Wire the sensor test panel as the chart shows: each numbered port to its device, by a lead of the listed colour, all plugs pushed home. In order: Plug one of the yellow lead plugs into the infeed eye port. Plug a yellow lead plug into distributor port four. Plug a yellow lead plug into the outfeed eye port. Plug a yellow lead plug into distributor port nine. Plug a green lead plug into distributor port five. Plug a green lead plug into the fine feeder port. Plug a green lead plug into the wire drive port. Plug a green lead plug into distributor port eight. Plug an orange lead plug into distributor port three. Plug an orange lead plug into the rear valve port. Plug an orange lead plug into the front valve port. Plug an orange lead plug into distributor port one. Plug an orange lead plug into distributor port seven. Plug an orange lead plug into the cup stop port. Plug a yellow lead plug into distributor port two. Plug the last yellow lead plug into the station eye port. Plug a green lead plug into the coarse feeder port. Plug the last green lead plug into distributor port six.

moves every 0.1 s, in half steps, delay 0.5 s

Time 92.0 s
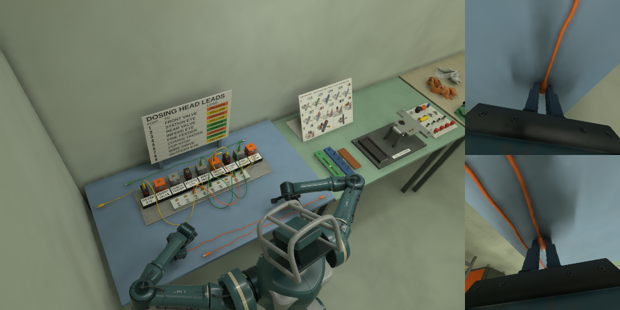C551 R604864465538591518456501590013e657799455 L450864388462591481545500411014e441798332

R474438495e477460506 L521440512
R477454492e475456505 L521454509
R487474494e484472502 L514474504
hold
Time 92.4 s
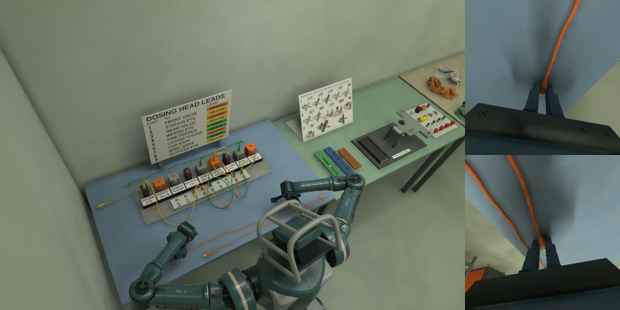C551 R604862465538591518456501590013e658798455 L451862389462591481545499411013e441797332

hold
hold
hold
hold
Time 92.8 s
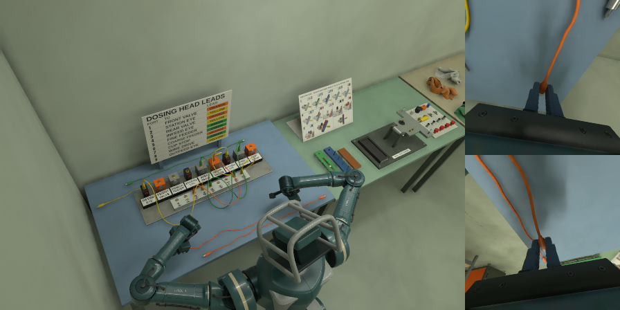C551 R600850463538591518456500590013e654791456 L455851391462591481545500411013e441794334

hold
hold
R497500501 L499498502
R486496500501502506500 L497488512506502494500
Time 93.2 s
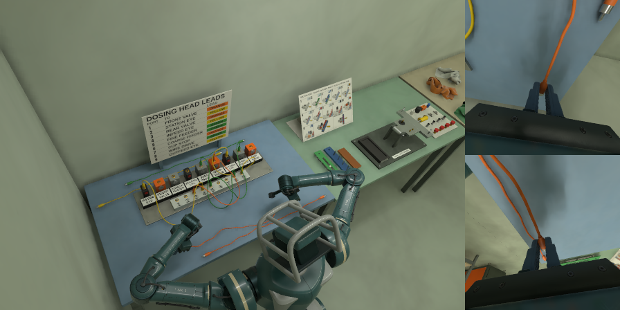C551 R599849463538591518456501590013e653790456 L455849391462591481545500411013e441793335

R468490498501506513500 L493476524513504487500
R443484495502512523500 L489456541523506477500
R420478494502516533500 L485440558532508466500
R406474493503518538500 L483430568540508462500e504488469
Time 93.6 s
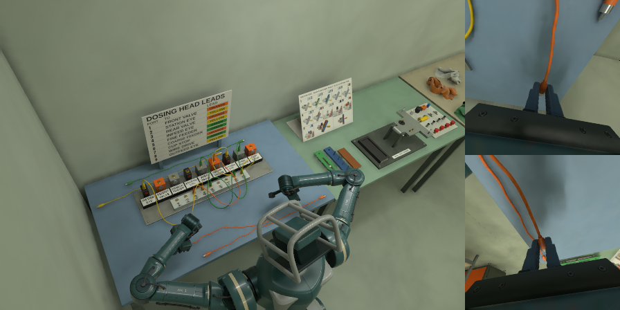C551 R599849463538591518456501590013e653790456 L455850391462591481545500411013e441793335

R402472492504520541500 L483428573541506460500e503490478
R399472493503520543500 L482438574541498460500
R398474494501520542500 L482456574538488461500
R399474493501520542500e468492508 L482472574537476462500
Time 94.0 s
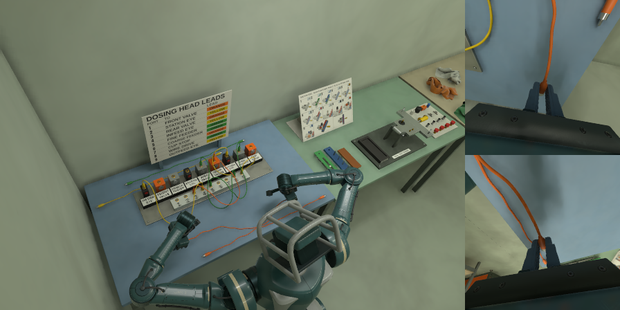C551 R592847463531594517461496592013e651789457 L454844396471595490543504410013e441793332

R399472493503520543500 L483482575537466460500
R399472493505522542500 L483486575537460460500
R399476493504522541500 L480490576537460460500
R396480493503520543500 L480490576535460458500
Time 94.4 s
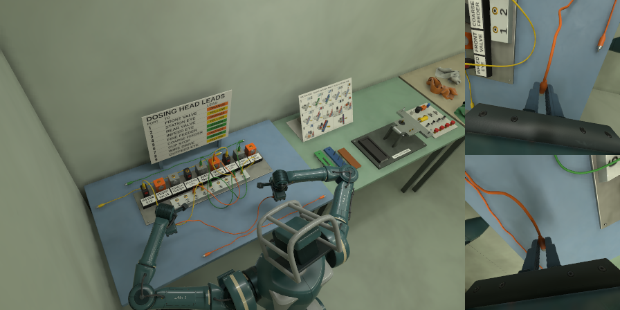C551 R572841461505598517477485596013e644787459 L450830411500598519544517412013e442791328

R398484494504520544500 L480490576535460458500
R398488494504520544500e450508507 L483494575533460462500
R396488493503520543500 L483500573531464465500
R396490493503522543500 L483514568526470472500
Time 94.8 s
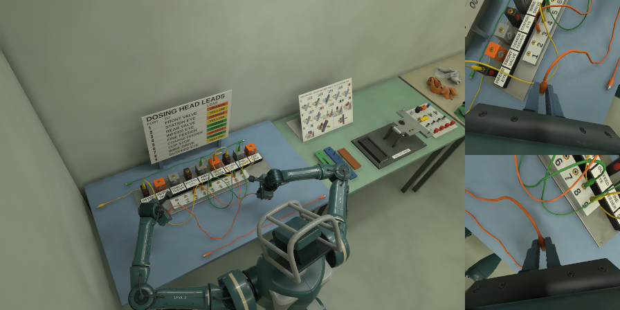C551 R550836460478595520498479598013e637786461 L447826427519586546568523430013e441794328

R396490493504522544500 L484530564521474480500
R396490493504520544500 L484542559514478486500
R396490493504520544500 L484548557512482489500e500514539
R401492494503520543500 L486548553510484492500e501512542
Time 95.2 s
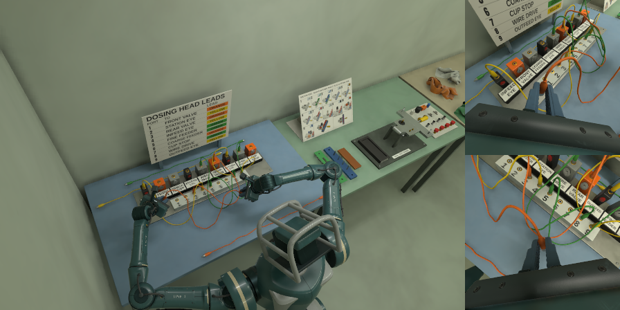C551 R528832458453584528520480596013e627787463 L443824444524565572590514458013e441798330

R411492493503520538500 L489540545508486496500
R433492496504516529500e438530485 L493530532505490496500
R456494497504510519500 L495518518
R478498500502504511500 L497508508
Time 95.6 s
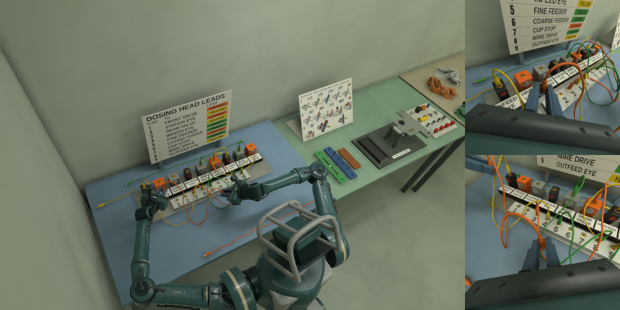C551 R506830456435566538540487591013e612793464 L439829458517549586598504478013e441802336

hold
hold
hold
hold
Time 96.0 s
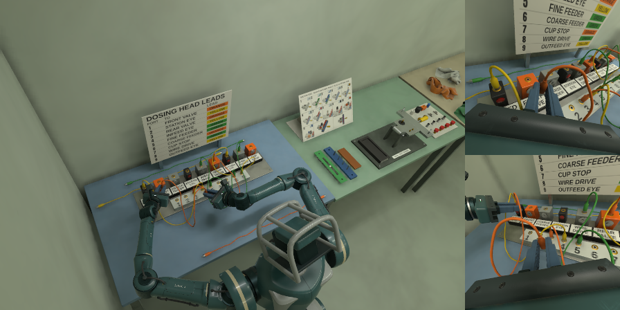C551 R487828455426547548554499584013e596801461 L436837467511543590599500488013e441805344

hold
hold
hold
hold
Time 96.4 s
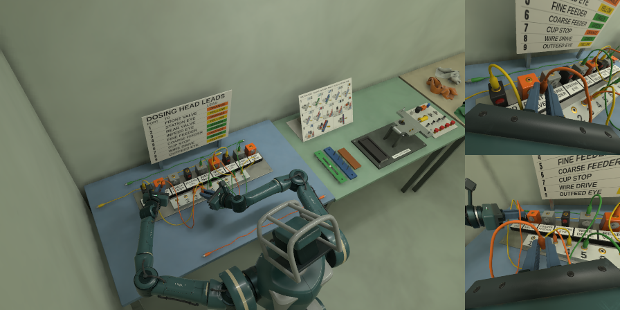C551 R484828455424543550555501583013e594802460 L436838468510542590599500489013e441806345

hold
L493502514
L486504529
L477506545
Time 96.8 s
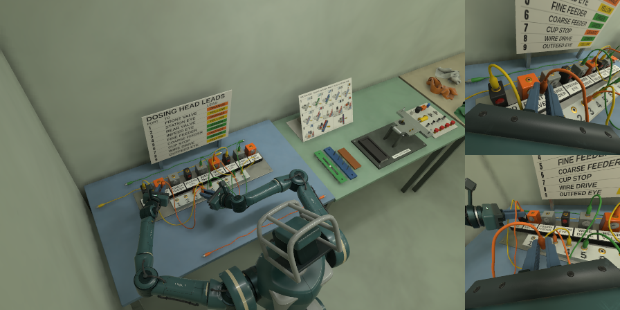C551 R484828455424543550555501583013e594802460 L436838468510542590599500489013e441806345

L469506554500498500495
L473508547
L482510534
L491510518
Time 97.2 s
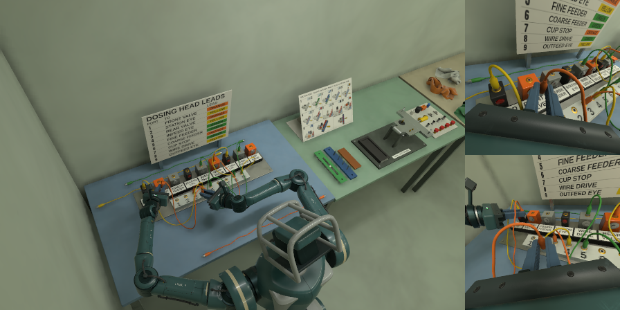C551 R484828455424543550555501583013e594802460 L435838469510542590599500489013e442806346

L496510507
L497514501
L500520500
L498526499
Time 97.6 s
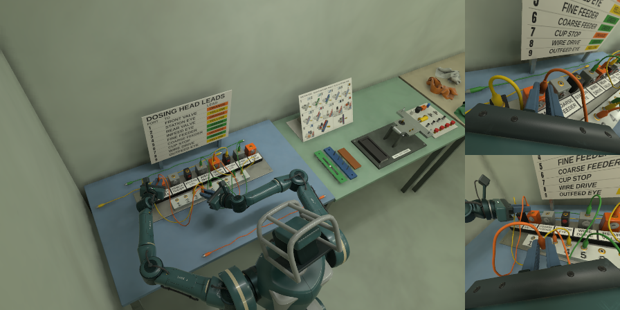C551 R484828455424543550555501583013e594802460 L430840479510543590599500489013e445810357

L498528499
L498532499
L497534501
hold
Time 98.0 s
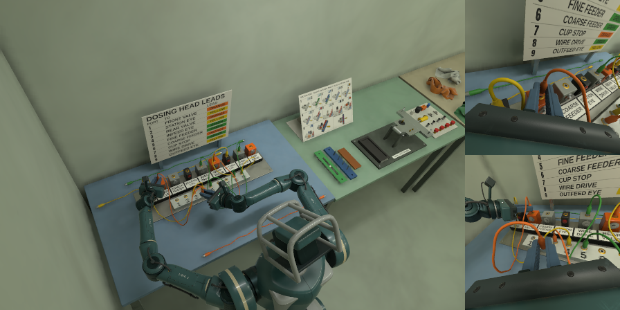C551 R484828455424543550555501583013e594802460 L429842482510542590599500489013e446812361

hold
hold
L497520501
L498512499
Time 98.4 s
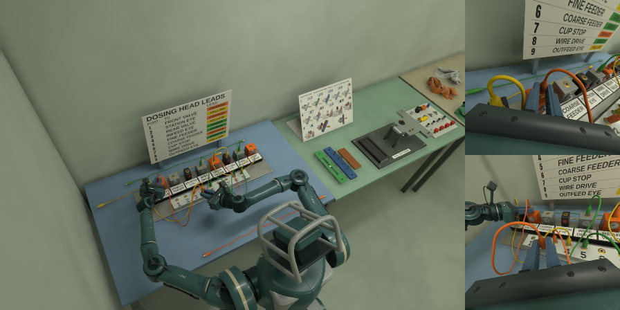C551 R484827455424542550555501583013e594802460 L429844481510541591599500489013e446814360

L498504499
L498498499
L498496499
hold
hold
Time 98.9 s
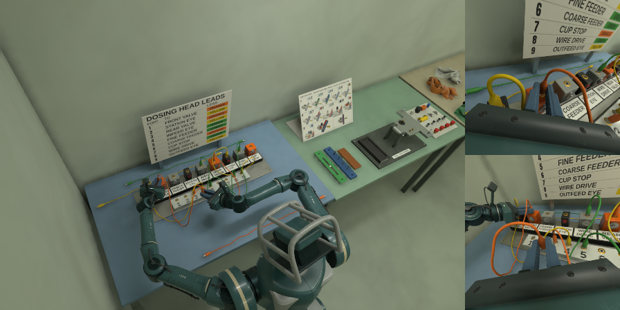C551 R484828455424542550555501583013e594802460 L429844482510541591599500489013e446814361

L498496499500500500514
L498498499500500500507
hold
L500504500
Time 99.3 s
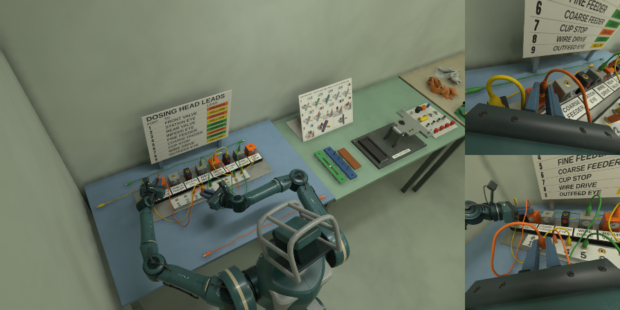C551 R484828455424543550555501583013e594802460 L429844482510543590599500489013e446813361

hold
hold
hold
hold
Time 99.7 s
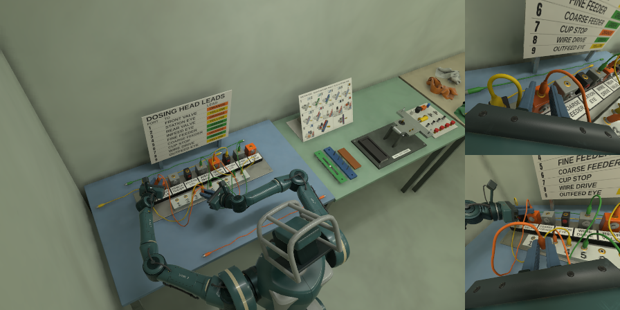C551 R484828455424542550555501583013e594802460 L428844481510543590599500489027e446813361

L499496490
L498488477
L493474457
L490462443
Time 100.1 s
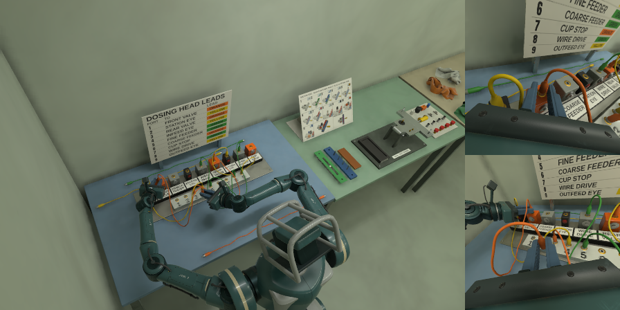C551 R484828455424543550555501583013e594802460 L428844481510543590599500489020e446813361

R495500497 L486446435
R486504496 L478432435
R465510488 L468432436
R446518481 L463440439
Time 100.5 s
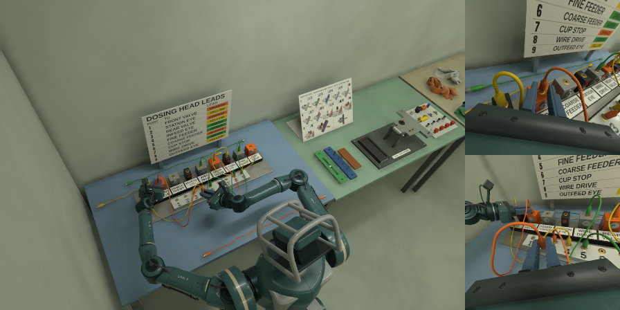C551 R484828455424543550555501583013e594802460 L428842478510543590599500489020e445812358

R428528474 L465458452
R421534474e424516459 L473476468
R430542479e436518459 L486492486e498498489
R444550487 L493498496e499492497
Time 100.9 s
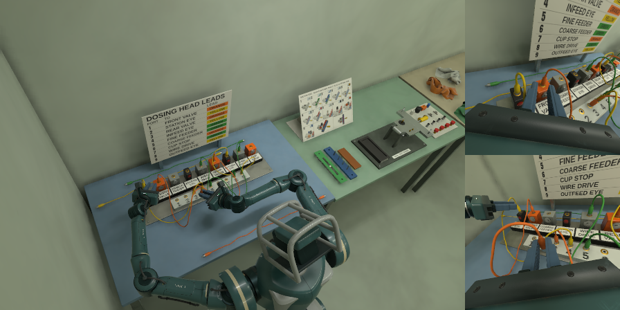C551 R482828454424542550555501583013e592802460 L424830465509543590599500490020e441807345

R463550494 L500498500502500501500
R476550501
R484532502 L500500500
R493520500
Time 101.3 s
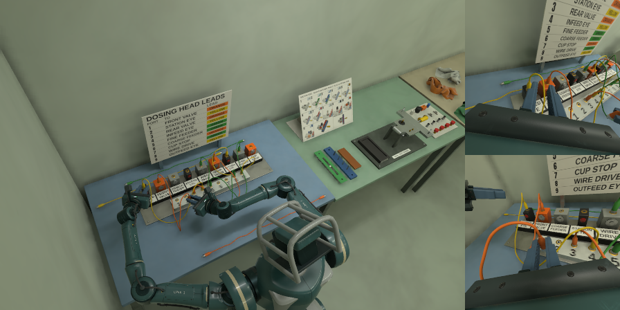C551 R467835449425543550555500583013e579806453 L417823455510543590599500489020e441805337

R498508499
hold
hold
hold
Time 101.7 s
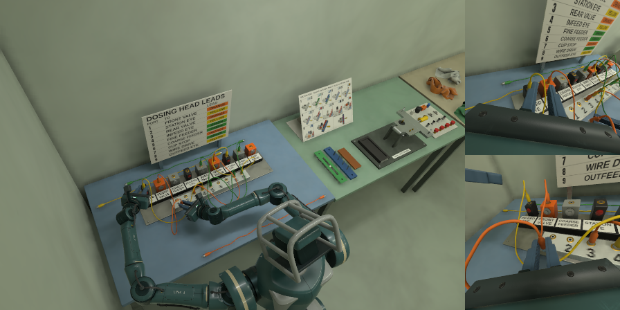C551 R459845448425543550555501583013e571812447 L417822455510542590599500489020e441804336

hold
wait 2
R493502514
R486504529
R476504544
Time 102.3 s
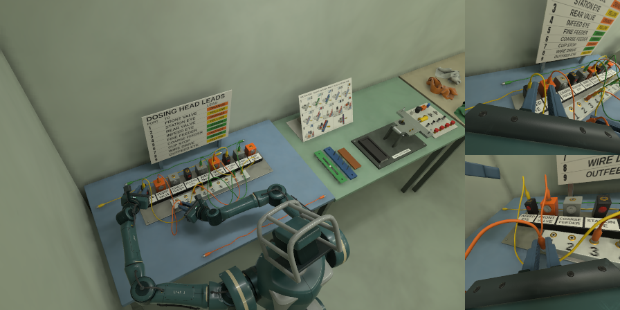C551 R458846448424543550555501583013e570813447 L417822455510542590599500489020e441804336

R471504550503500499495
R476506547
R483510532500500500504
R492510516
R498510503
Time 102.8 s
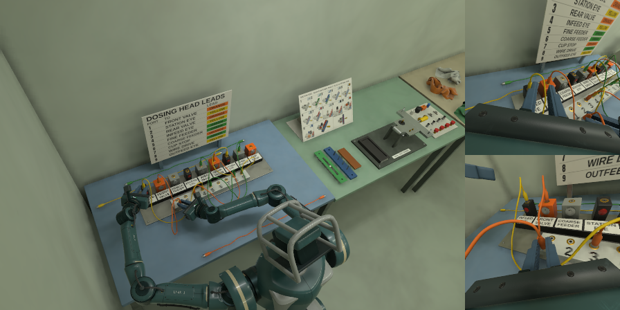C551 R456847452425543550555501583013e570814446 L417822455510542590599500489020e441804336

R500516500
R500520500
R499524502
R499530502 L499502502
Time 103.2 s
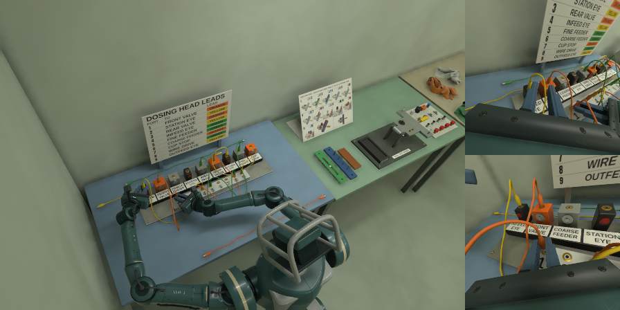C551 R452849461425543550556500583013e567814444 L417822455510542590599500489020e441804336

R501532503
R501528503
hold
hold
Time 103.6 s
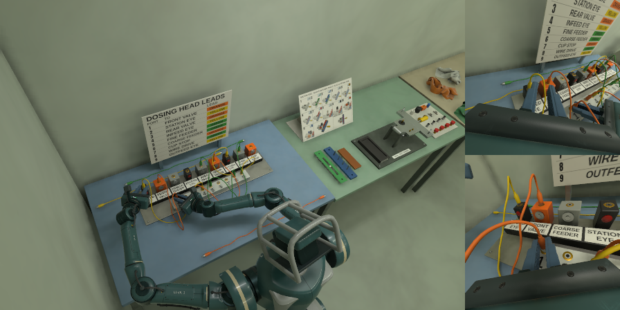C551 R451851460424542550555500583013e567816443 L417822455510542590599500489020e441804336

hold
R499518502e497494498
R499510502
R499502502
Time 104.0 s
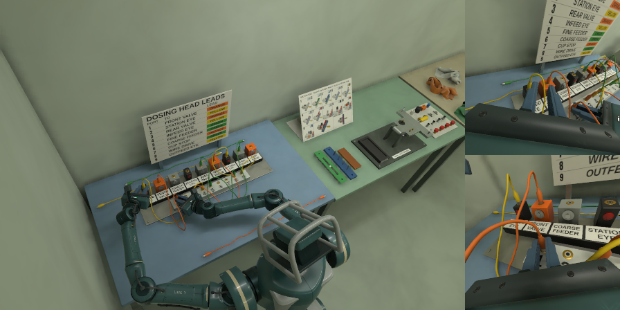C551 R452852460423540550555500583013e567818443 L417822455510542590599500489020e441804336

R499496502
hold
hold
R499496502502500501515
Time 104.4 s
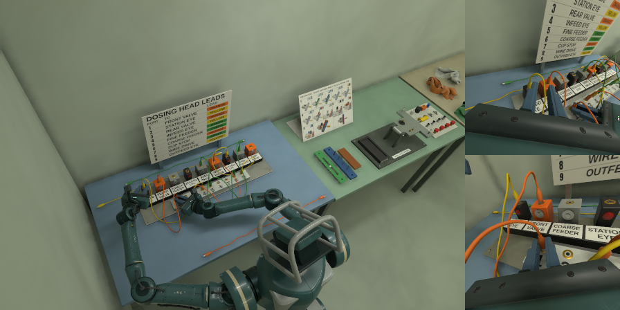C551 R452852460424541551555500583013e567817443 L417822455510542590599500489020e441804336

R499498502502498501507
R500502500
R502504501500500500500
hold
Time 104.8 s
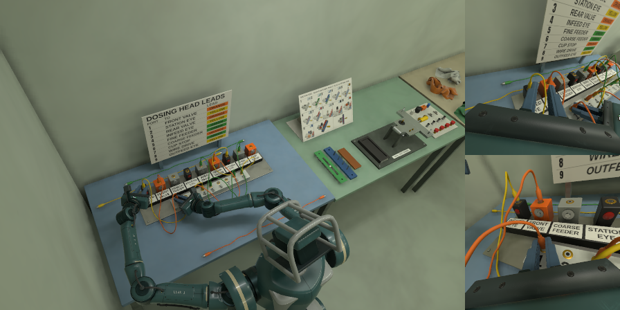C551 R451852460425543550555500583013e567816443 L417822455510542590599500489020e441804336

hold
hold
R501500498 L501500498499500502503
R509496494 L511504491492504504500
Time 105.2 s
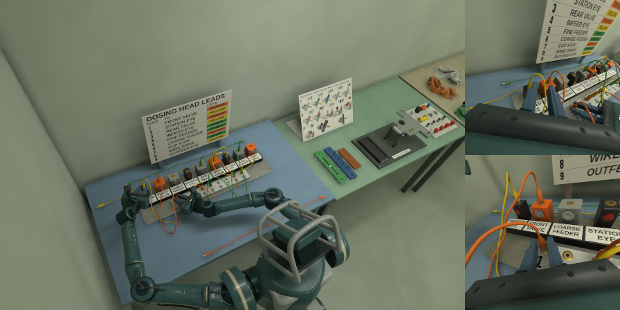C551 R451852461424542550555500584020e567816443 L417822455510542590599500489020e441804336

R519490486 L526508479486508510495
R536476478 L548514465474514517500
R549462473 L565520450466520523500
R558444474 L578522441458524527500
R563436477499500497500e543454536 L581526436454526529500
R572440486500498493500 L583526433453526531500e502472497
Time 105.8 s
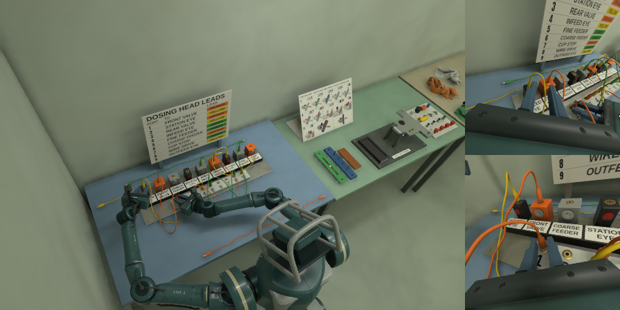C551 R452852460424542550555500584020e567816444 L418823455510544589599501488023e441803336

R583454495499494487503 L583526433453526531500
R595474506499490480500 L585526434453526531500
R602494513498486474500 L584528436451526530500
R606504513497486472495 L583526433451526530500
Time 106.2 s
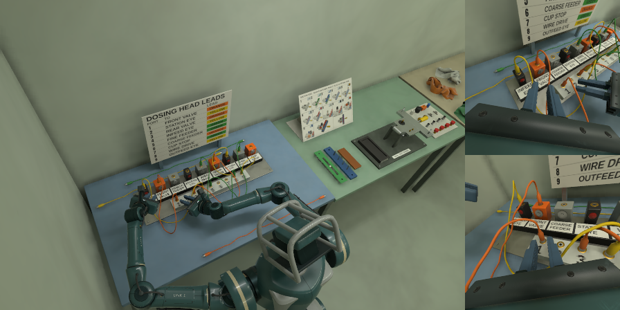C551 R462844455424542550555500584020e575812450 L430826445512565575596512474018e441799331

R608506515498486470500e595456523 L585526434451526530500
R608506515498484470500 L583526433453526531500
R610506516497484469500 L583528433453526531500e513464564
R610508516497484469500 L579530435454524529500
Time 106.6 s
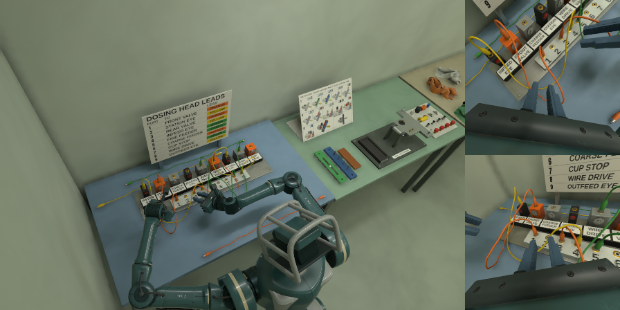C551 R479835454426549547551495586023e589802459 L448831431506588547585520451018e441794330

R608506515499486468500 L576532437459522525500
R608506515499486468500 L569542443466518518500
R610506516497484469500e587480486 L563548449473514515500
R610508516497484469500e584484482 L557552454479510513500
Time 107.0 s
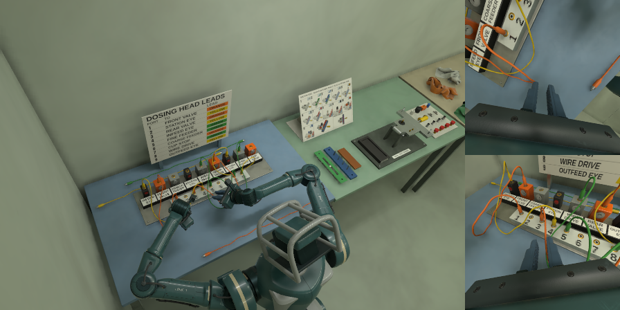C551 R502835457433563539540487591018e609794464 L465836416490598515569518430018e442789339

R610506516498484470500e579492478 L551550460484508509500
R608506515498486470500e576496476 L536540471489506505500
R608506515498486470500 L524526482493504503500
R608506515498484470500 L511514491
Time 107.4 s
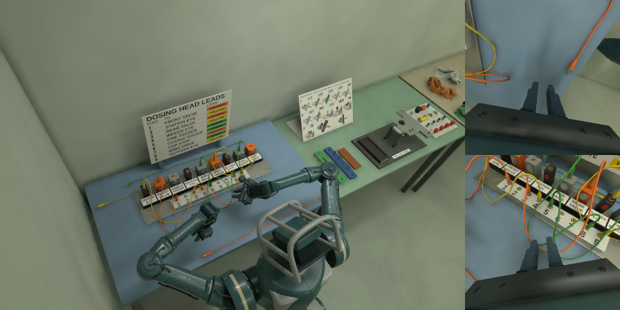C551 R525836460445577532526480594018e628790463 L481843403472595490554507416018e446784353

R611506514498484467500 L504508498
R610506516498486467500 L500502500
R610508516497486469500
R610508516498484470500
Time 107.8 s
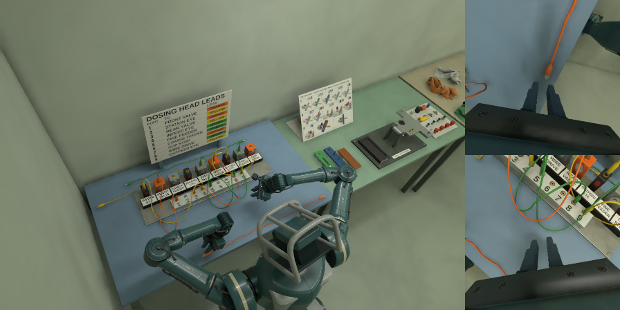C551 R549838463460588525511477597018e646788459 L491853395463591481548501412018e450786365

R610506516498484470500 L500500500
R610506516498486470500e546512463
R610506516498486470500e542512463
R610506516499484468500
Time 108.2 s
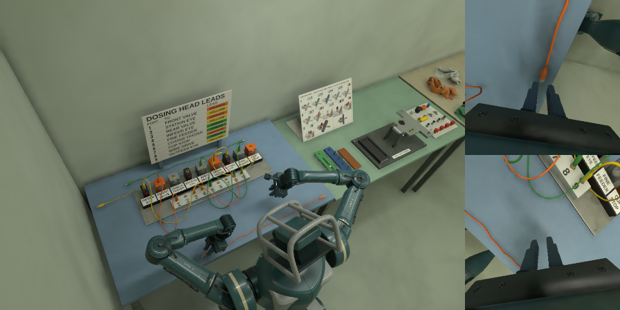C551 R572839466477595521495477597018e659790452 L493855394463591480548500412018e450787367

R610506516499484468500
R610510516498486470500
R605514515498488470500
R598524515497488472500
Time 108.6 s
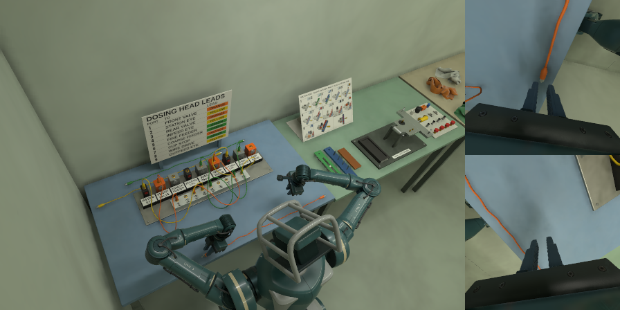C551 R595840470495598518480481596018e671793445 L493855394463591480548500412018e450787367

R590532512498488474500
R582540511499488476500
R571544509500490478500
R552538508500492486500
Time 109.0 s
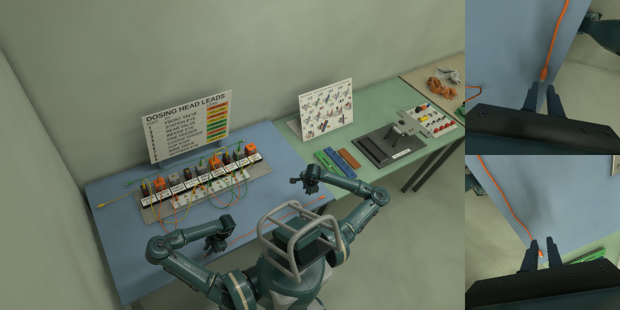C551 R618842473514597518465488593018e680798436 L493855394463591480548500412018e450787367

R533526505501496491500
R516514501501498496500
R504506501
hold
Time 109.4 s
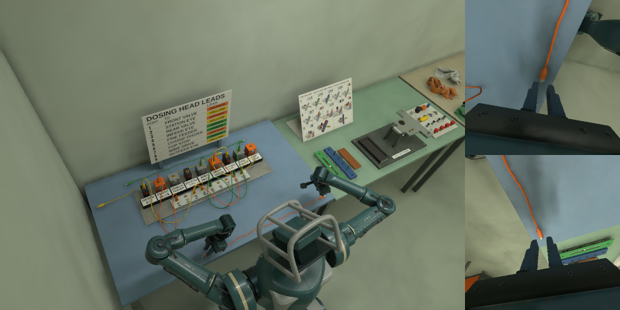C551 R637848476531593519456496590018e686803428 L493855394463591480548500412018e450787367

hold
hold
hold
hold
